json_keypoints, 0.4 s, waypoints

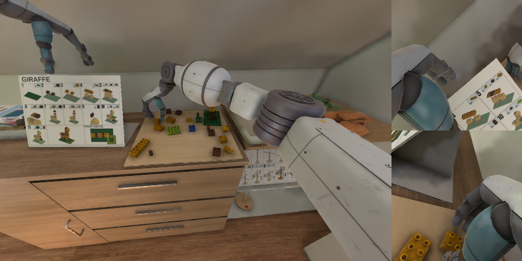R 808 347 899, 0 0 -100, 9 100 0, 46, tips 21 25 153, 30 91 155, 6 91 154. L 668 548 1167, 0 0 -100, -100 0 0, 119, tips 21 14 152, 30 -130 154, 6 -130 154. Base. Camera 261 18 1252, 79 16 -59, 20 -98 0
{"right": {"points": [808.2, 346.9, 1018.7, 805.1, 314.3, 898.7, 811.2, 379.5, 898.7], "thumb": [21.2, 24.8, 153.0], "index": [29.9, 90.8, 154.7], "middle": [5.9, 90.7, 154.3]}, "left": {"points": [667.7, 548.6, 1287.5, 598.2, 548.4, 1167.5, 737.2, 548.5, 1167.5], "thumb": [21.5, 13.7, 151.9], "index": [29.9, -129.7, 153.6], "middle": [5.8, -130.2, 154.5]}, "base": [0.0, 0.0, 0.000]}

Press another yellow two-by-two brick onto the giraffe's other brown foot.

{"right": {"points": [807.8, 347.1, 999.8, 804.7, 314.8, 879.8, 810.7, 379.9, 879.9], "thumb": [21.2, 24.9, 153.0], "index": [29.8, 90.8, 154.5], "middle": [6.0, 90.7, 154.3]}, "left": {"points": [668.0, 547.9, 1287.3, 598.5, 547.8, 1167.3, 737.5, 547.8, 1167.3]}, "base": [0.1, 0.0, 0.000]}
